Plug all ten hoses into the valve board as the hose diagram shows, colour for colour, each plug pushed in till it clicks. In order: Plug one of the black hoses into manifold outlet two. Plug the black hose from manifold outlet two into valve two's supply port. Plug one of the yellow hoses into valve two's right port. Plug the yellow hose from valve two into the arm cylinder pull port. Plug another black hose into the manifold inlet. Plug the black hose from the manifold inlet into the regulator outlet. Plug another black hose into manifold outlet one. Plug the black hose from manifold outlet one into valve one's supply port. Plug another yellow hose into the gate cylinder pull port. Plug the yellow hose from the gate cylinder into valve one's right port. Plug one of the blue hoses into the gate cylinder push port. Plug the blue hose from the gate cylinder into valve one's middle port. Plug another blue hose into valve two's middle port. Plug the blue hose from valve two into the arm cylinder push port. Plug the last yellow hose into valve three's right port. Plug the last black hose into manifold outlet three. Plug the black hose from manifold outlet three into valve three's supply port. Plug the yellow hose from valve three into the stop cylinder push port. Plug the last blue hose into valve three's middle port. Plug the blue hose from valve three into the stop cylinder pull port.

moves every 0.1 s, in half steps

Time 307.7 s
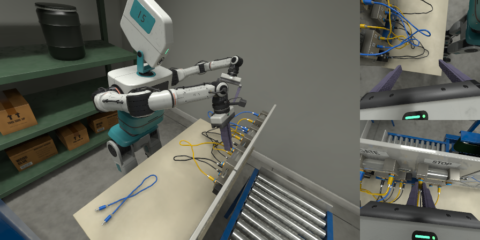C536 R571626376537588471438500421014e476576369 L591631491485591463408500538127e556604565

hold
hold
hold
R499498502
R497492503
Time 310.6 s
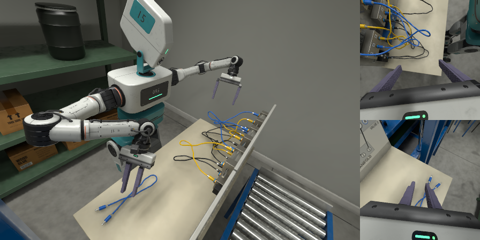C536 R468661334483585450405500532034e411591343 L591631491485591462408500538127e556604565

R418554455499532502500
R425548459499530502500
R435542467497524501500e455522511
R457530478498516499500
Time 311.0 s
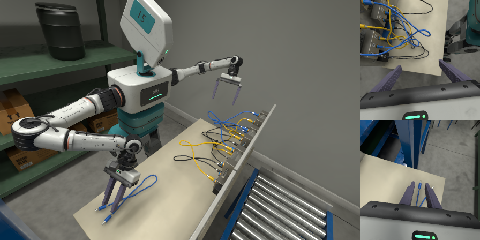C536 R452671325473584454414500550034e399599345 L591631490485591463408500538127e556604565

R479514487498510499500
R491506495
hold
hold
hold
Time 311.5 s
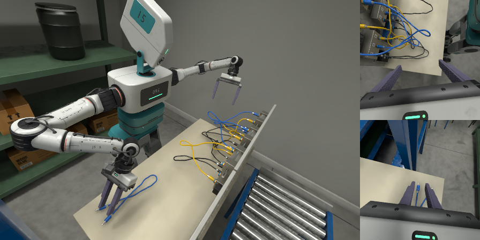C536 R450672324472584454415500553034e397600345 L591631491485591463408500538127e556604565

R502510501499500502497
R502526501497500503500
R501546498495502503500
R501560498495502503500
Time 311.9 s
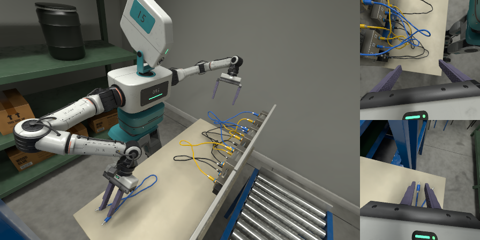C536 R451678324470583453415500553031e400601344 L591631491485591463408500538127e556604565

R503558499495502503500e525520489
R502546501
R499532502
R500518500
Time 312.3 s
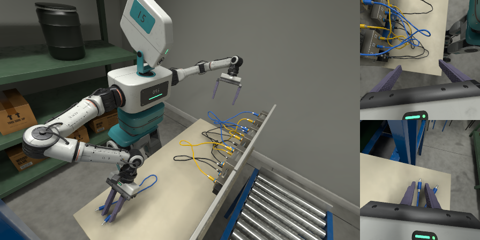C536 R451688324468581451416500554031e405604342 L591631491485591463408500538127e556604565

hold
hold
R500500500500500500468
hold
hold
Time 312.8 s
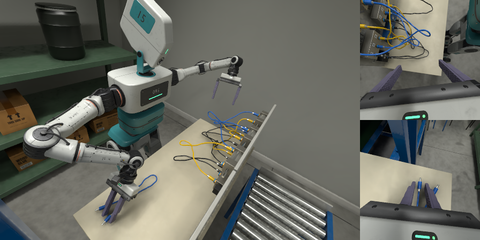C536 R451689324468581451416500554025e405605342 L591631491485591463408500538127e556604565

hold
hold
hold
R500498500
R500490500
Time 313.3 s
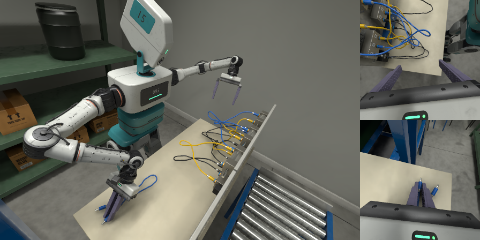C536 R451689324468581451416500554012e405605342 L591631491485591463408500538127e556604565

R500478500
R500458500
R500444500
R500452500
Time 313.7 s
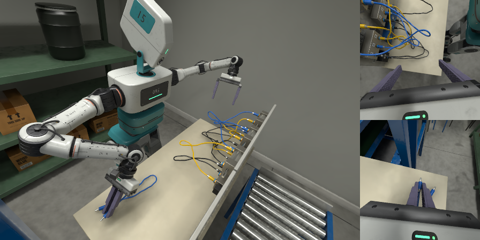C536 R451679324469581451416500554012e402603343 L591631491485591463408500538127e556604565

R500470500
R500488500
hold
hold
hold
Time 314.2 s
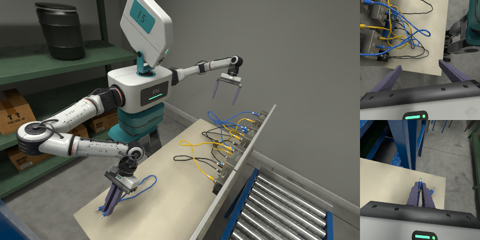C536 R451677324468581451416500554012e401602343 L591631491485591463408500538127e556604565

R500500500500498500500
R504496499500494500500
R511492497501488498500
R525486495501472498500
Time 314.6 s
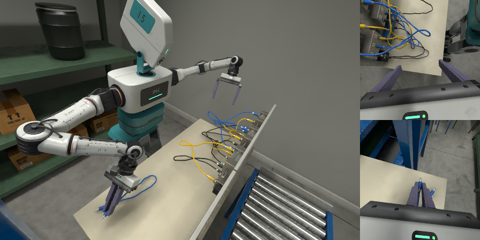C536 R453676324472581449412500548012e400602344 L591631491485591463408500538127e556604565

R536480493500456500500
R545474491500446500500e469494511
R551470491501440498500
R555468492501436498500
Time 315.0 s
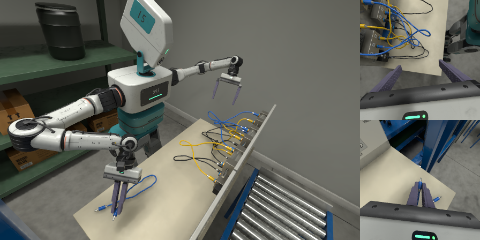C536 R463670322496582442400500507012e394602346 L591631491484591463408500538127e556604565

R554470494500436500500
R555468492500436500500
R552468494500436500500
R552468494500436500500
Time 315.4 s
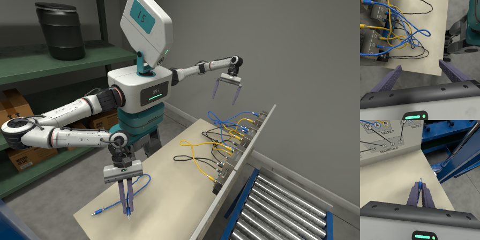C536 R475663321523582448409500459012e385605350 L591631491485591463408500538127e556604565

R552470496500436500500
R552470496500436500500
R552468496500436500500
R552468496500436500500
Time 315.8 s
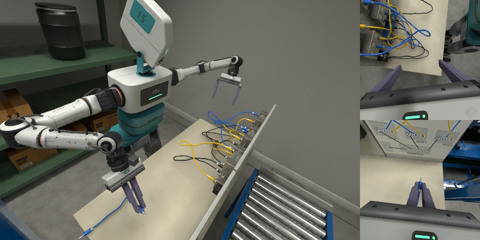C536 R486656320545582465438500421012e381607353 L591631491485591463408500538127e556604565

R553468498500436500500
R552468502500440500500
R551468510500448500500e535472482
R555468532500468500500e540466481
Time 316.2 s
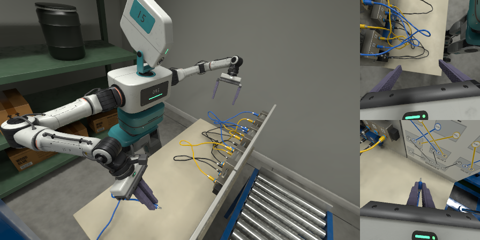C536 R498649321555582487475501403012e387602349 L591630490485591463408500538127e556603565

R560466555e543464482
R561468578498506499500e549460484
R563470592500516500500
R564472596500522500500
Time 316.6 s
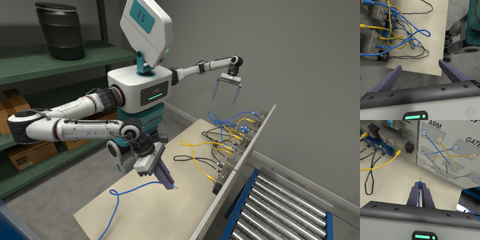C536 R512642339554582482469500405012e398593346 L591631491485591463408500538127e556603565

R566474597500524500500
R568478597503524499500
R566482597503524499500e618428512
R566484597501524498500e624426527
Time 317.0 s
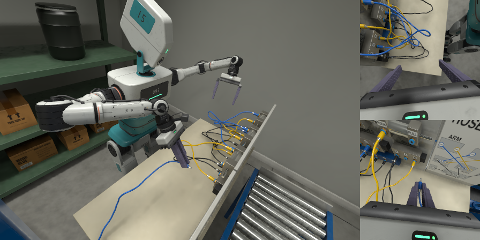C536 R526637361550582473452500412012e422579345 L591631490485592463408500538127e556603565

R566488595500522500500
R566502584502520501500
R563520564503518499500
R562542524501512498500
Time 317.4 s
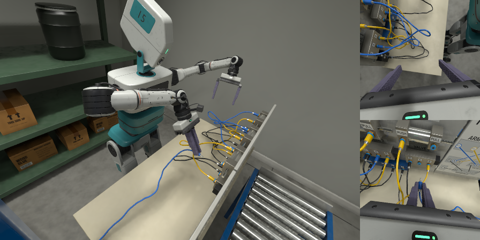C536 R541639377545582466440500420012e449569354 L591631491485592463408500538127e556603565

R562558488501506498500e564522516
R564558464
R561546454
R543528463
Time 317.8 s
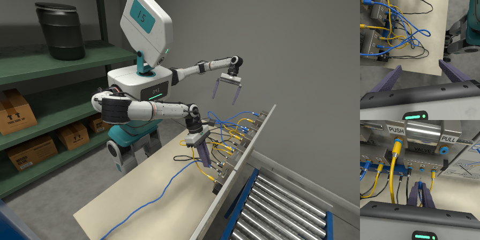C536 R554651370544583465438500421012e460576356 L591631490485591463408500538127e556603565

R524512478
R511502491
hold
hold
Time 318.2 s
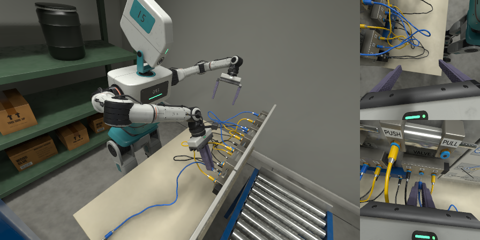C536 R556652368545582465439501421012e462578356 L591631491485591463408500538127e556603565

hold
hold
hold
hold
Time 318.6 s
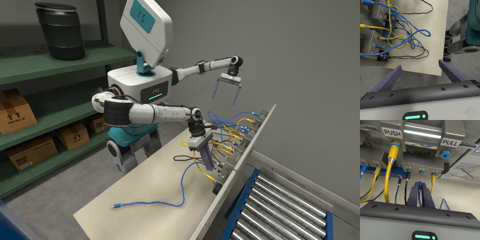C536 R556652368545582465439501421012e462578356 L591631491485591463408500538127e556603565

R506500496
R511500491
R511500493
R508500494
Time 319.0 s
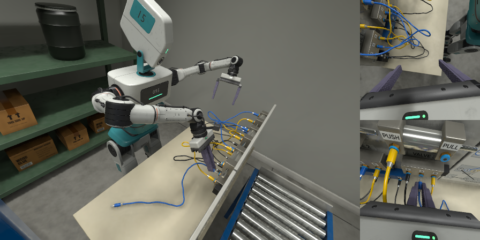C536 R558652366545582466439501421012e462579356 L591631491485591463408500538127e556603565

R509500492
R511500491
R512500489
R512500487
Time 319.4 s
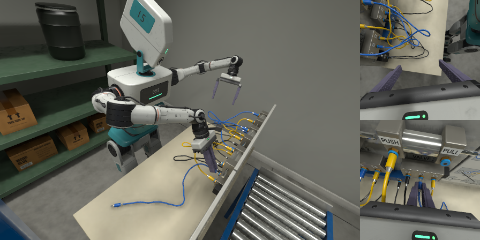C536 R560652365545583466439501421012e463579356 L590630491485591463408500538127e556603565

R510502488498502499500
R507502492498502499500
hold
hold
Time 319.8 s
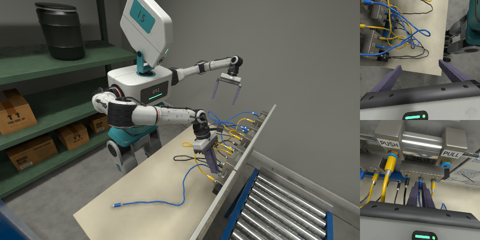C536 R561652364545582465439500421012e464580357 L591631491485591463408500538127e556603565

R509500490e506496506
R518500485
R520502483497500497500
R521502481494500492500
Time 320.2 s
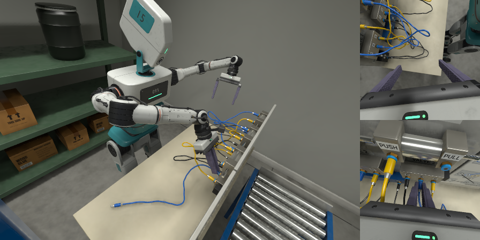C536 R562652363545582465438500421012e465580358 L590630491485591462408500538127e556603565

R518502485494500492500
hold
R515500486502502501500
R515498486508502509500
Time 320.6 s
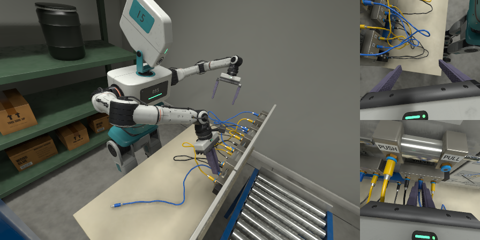C536 R562652363543584466438500422012e465580358 L590630491485591462408500538127e556603565

R509498490503500503500
R506498494
R506498496496500492500
R506498496497500495500
